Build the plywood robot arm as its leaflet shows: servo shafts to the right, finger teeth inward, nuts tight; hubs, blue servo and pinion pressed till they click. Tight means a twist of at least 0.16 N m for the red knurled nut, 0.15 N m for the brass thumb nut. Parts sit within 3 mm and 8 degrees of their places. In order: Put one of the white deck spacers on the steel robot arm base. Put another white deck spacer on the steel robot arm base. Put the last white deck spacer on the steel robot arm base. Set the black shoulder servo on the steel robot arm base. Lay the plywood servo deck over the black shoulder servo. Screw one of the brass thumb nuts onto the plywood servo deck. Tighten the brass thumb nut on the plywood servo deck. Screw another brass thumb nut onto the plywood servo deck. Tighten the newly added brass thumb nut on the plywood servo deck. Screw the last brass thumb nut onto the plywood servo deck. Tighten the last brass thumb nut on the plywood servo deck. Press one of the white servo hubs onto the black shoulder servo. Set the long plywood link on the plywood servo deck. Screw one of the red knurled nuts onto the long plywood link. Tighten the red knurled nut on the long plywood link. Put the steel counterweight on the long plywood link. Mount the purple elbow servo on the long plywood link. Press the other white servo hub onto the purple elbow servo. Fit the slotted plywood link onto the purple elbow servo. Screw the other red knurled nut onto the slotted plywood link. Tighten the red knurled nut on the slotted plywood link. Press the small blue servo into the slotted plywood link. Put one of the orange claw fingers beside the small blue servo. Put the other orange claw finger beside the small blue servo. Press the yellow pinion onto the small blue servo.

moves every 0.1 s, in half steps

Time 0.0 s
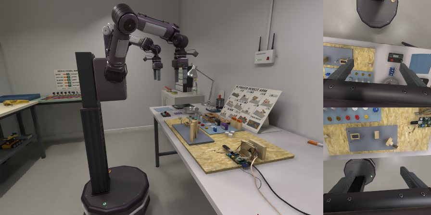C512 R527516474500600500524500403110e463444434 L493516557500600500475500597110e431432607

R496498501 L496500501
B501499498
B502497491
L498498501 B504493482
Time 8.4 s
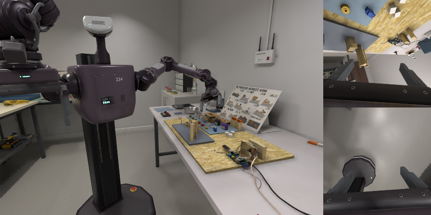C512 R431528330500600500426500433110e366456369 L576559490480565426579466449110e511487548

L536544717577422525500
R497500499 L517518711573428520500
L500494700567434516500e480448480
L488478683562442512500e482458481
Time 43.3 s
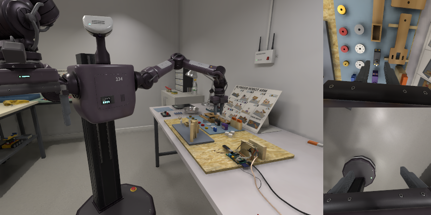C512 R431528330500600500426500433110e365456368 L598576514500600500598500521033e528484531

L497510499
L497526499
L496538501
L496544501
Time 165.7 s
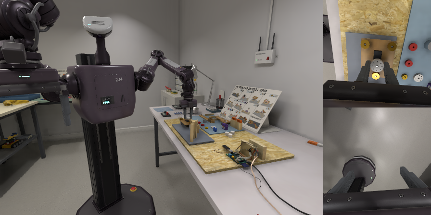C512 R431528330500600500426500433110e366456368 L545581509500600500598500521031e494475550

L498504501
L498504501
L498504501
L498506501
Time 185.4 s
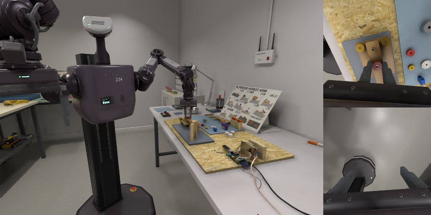C512 R431528330500600500426500433110e366456368 L545580508500600500598500479023e494474549

L501500502500608500500
L500500500499608498500
L500500500499608498500
L500500500500608500500
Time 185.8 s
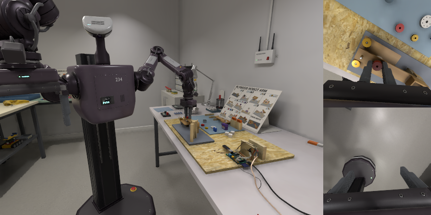C512 R431528330500600500426500433110e366456368 L545580508500600500552500414023e494470546

L500500500500608500500
L500500500499608498500e500498500
L500500500499606498500e498508507
L500500500500606500500
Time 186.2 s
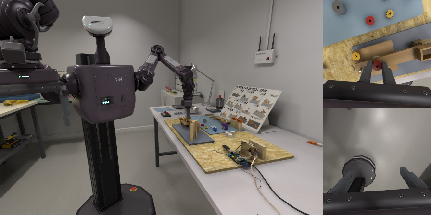C512 R431528330500600500426500433110e366456368 L545580508500600501473500404023e494468545

L500500500500608500500e501502502
L500500500500608500500e499508509
L500500500500606500500
L500500500500606500500e502500499
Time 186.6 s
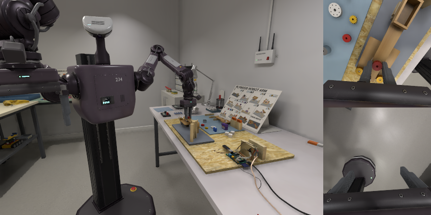C512 R431528330500600500426500433110e366456368 L545580509500600500411500454023e494468545

L500500500500608500500e500506506
L500500500500608500500
L498500501499608498500
L497500499499600498510
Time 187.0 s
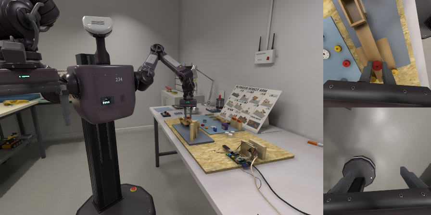C512 R431528330500600500426500433110e366456368 L545580509500600500406500533023e494467544

L499500498500562500507
L500500500500522500500
hold
hold
hold
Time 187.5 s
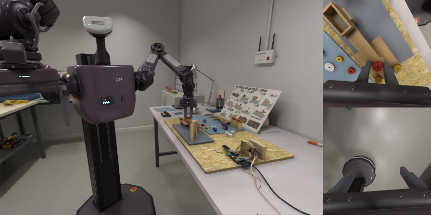C512 R431528330500600500426500433110e366456369 L545580508500600500413500550030e495465542

L496500501500492500500
L496500501500454500500
L498498501500414500500
L498498501500396500500e499524522
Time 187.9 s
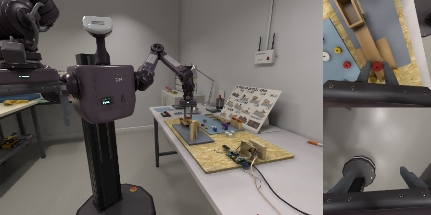C512 R431528330500600500426500433110e366456369 L545580508500600500402500518030e494467544

L498498501500394500500
L498498501499392498500
L498498501499392498500
L498498501500392500500
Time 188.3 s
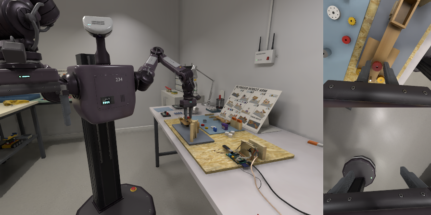C512 R431528330500600500426500433110e366456368 L545580508500600500420500440030e494471547

L498500501500392500500
L498500501500394500500
L498498501500394500500e501522515
L498498501500392500500
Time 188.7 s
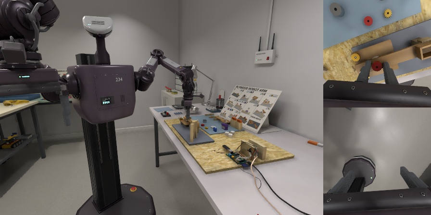C512 R431528330500600500426500433110e366456368 L545580508500600500489500401030e494475550

L498498501499392498500
L498498501499394498500
L498498501500394500500
L498500501500392500500
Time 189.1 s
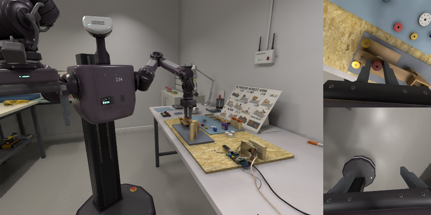C512 R431528330500600500426500433110e366456368 L545580508500600500565500424030e493479552

L498500501500392500500e503522509
L498498501500394500500
L498498501500394500500
L498498501500392500500
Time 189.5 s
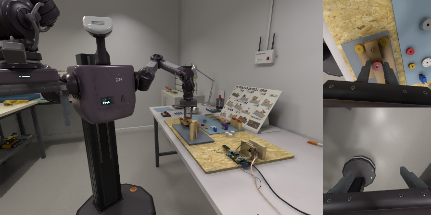C512 R431528330500600500426500433110e366456369 L545580508500600500600500495030e493482554

L498498501500392500500
L498498501500394500500
L498498501500394500500e503496497
L498500501500392500500
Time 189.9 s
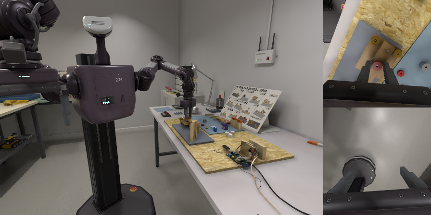C512 R431528330500600500426500433110e366456369 L545580509500600500572500569030e493484554

L498498501499392498500
L498498501499392498500
L498498501500400500500
L498500501498438501500
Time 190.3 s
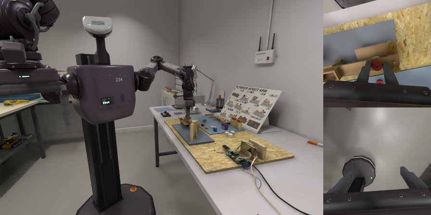C512 R431528330500600500426500433110e366456369 L545580509500600501500499600030e493485555

hold
L498498501500498500500
L498498501500500500470
hold
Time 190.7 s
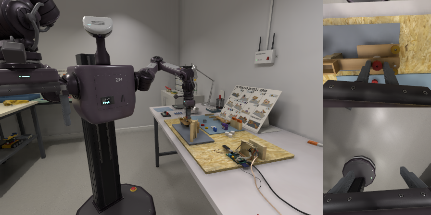C512 R431528330500600500426500433110e366456369 L545580508500600500491500600030e493486555

hold
hold
hold
hold
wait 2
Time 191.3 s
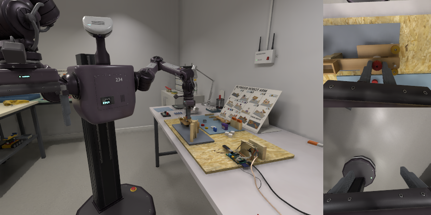C512 R431528330500600500426500433110e366456369 L545580509500600500491500600023e493486555

L498498501502546499500
L498498501502590499500
L498498501500606500500
L498498501500608500500e502490495
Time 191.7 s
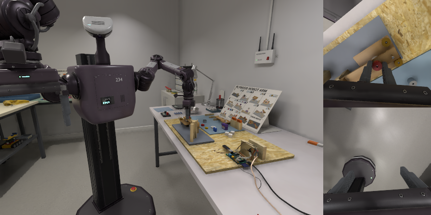C512 R431528330500600500426500433110e366456369 L545580508500600500553500585023e493483554

L498498501500608500500
L498498501500606500500
L498498501502606499500
L498498501501608497500
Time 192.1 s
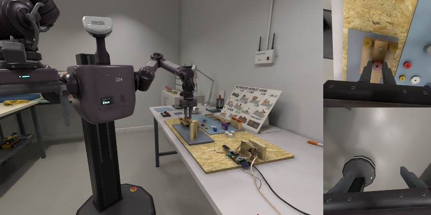C512 R431528330500600500426500433110e366456369 L545580508500600500598500520023e494480553

L498498501499608498500
L498498501500608500500e502490495
L498498501500608500500
L500498500500608500500
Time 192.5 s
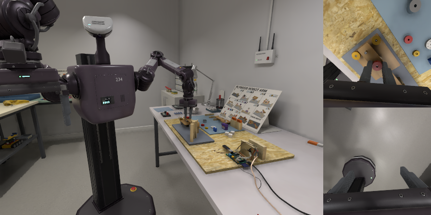C512 R431528330500600500426500433110e366456368 L545580508500600500581500442023e493477551

L498498501500606500500
L498498501499606498500
L498498501499608498500
L500498500500608500500
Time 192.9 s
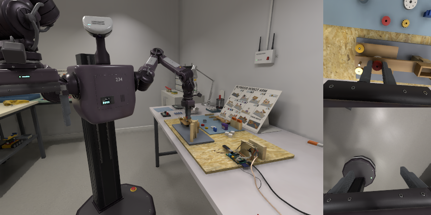C512 R431528330500600500426500433110e366456368 L545580508500600500513500401023e494473548

L500498500500608500500
L498498501499606498500e498486490
L498498501499606498500
L498498501500608500500
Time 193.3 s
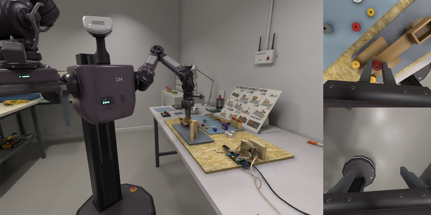C512 R431528330500600500426500433110e366456368 L545580509500600500437500422023e494469546

L498498501500608500500e503502501
L498498501500608500500e500508506
L498498501500608500500
L498498501500606500500e503504501
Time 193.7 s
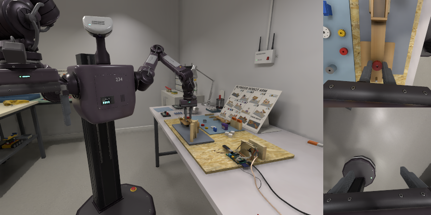C512 R431528330500600500426500433110e366456368 L545580509500600500400500493023e494468545

L498498501500606500500e502508506
L498498501500600500510
L498498501500564500507
hold
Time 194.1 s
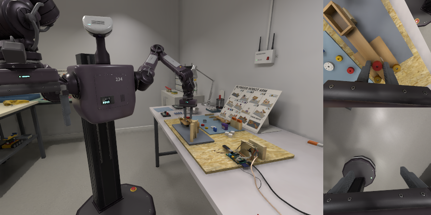C512 R431528330500600500426500433110e366456368 L545580508500600500413500550033e494467545

hold
L498500501500492500500
L498500501500454500500
L498498501500414500500
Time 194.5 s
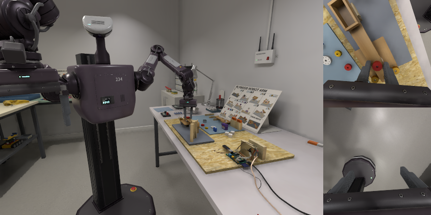C512 R431528330500600500426500433110e366456368 L545580509500600500404500528030e494468545

L498498501500396500500
L498500501500394500500e500524517
L498500501499392498500
L498498501499392498500
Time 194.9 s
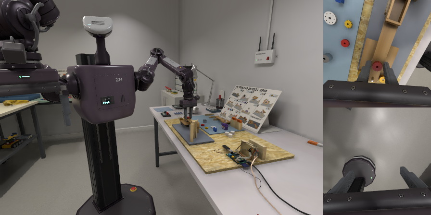C512 R431528330500600500426500433110e366456368 L545580509500600500414500449030e494472548

L498498501500392500500
L498498501500392500500
L498500501500394500500
L498500501500394500500e502522512
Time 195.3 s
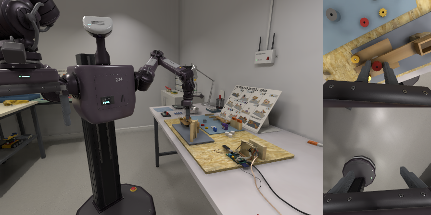C512 R431528330500600500426500433110e366456368 L545580508500600500478500402030e493476550

L498498501500392500500
L498498501500392500500
L498498501500392500500
L498498501500394500500
